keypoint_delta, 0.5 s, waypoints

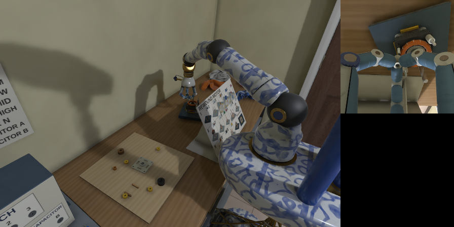R 108 555 1073, 0 100 1, 88 -1 48, 7, tips 0 -11 132, 10 6 132, -10 5 132. Base. Camera 681, 0 53 85, 100 0 0

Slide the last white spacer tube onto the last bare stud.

R502511502506500503494500496t500503497i494496496m506497496 B500500500
